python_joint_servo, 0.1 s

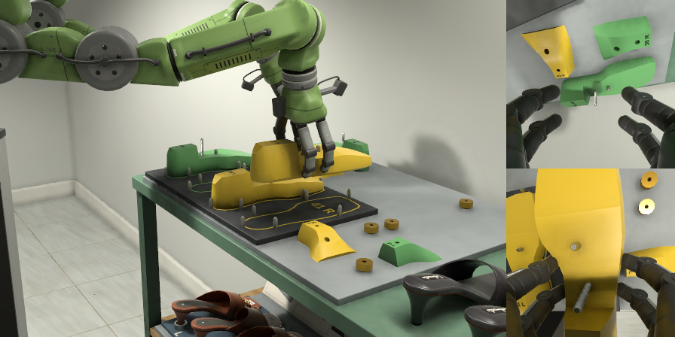R joints -3 -6 79 33 150 124 -152, 562 -120 142, 9 22 -97, 43 -89 -16, 62, tips 18 -40 146, 18 38 146, -18 35 146, -18 -33 146. L joints 8 -22 71 64 151 96 63, 595 270 153, 53 7 -85, -17 99 -2, 65, tips 18 41 147, 18 -41 146, -18 -41 146, -18 41 146. Torso joints 796. Base. Camera 437 -1255 474, 3 96 -29, 100 -3 0
right.servo_j([-0.046, -0.111, 1.379, 0.579, 2.616, 2.156, -2.660])
right.gripper.move(0.062)
right.move_thumb(0.018, -0.040, 0.146)
right.move_index(0.018, 0.038, 0.146)
right.move_middle(-0.018, 0.035, 0.146)
right.move_ring(-0.018, -0.033, 0.146)
left.servo_j([0.142, -0.378, 1.231, 1.115, 2.633, 1.683, 1.091])
left.gripper.move(0.065)
left.move_thumb(0.018, 0.041, 0.147)
left.move_index(0.018, -0.041, 0.146)
left.move_middle(-0.018, -0.041, 0.146)
left.move_ring(-0.018, 0.041, 0.146)
torso.move(0.796)
base.move(0.000, 0.000, 0.000)

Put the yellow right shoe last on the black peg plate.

right.servo_j([-0.059, -0.154, 1.346, 0.624, 2.657, 2.091, -2.626])
right.gripper.move(0.047)
right.move_thumb(0.019, -0.001, 0.134)
right.move_index(0.017, -0.015, 0.121)
right.move_middle(-0.019, -0.017, 0.121)
right.move_ring(-0.019, 0.017, 0.121)
left.servo_j([0.141, -0.381, 1.232, 1.117, 2.633, 1.683, 1.091])
left.gripper.move(0.066)
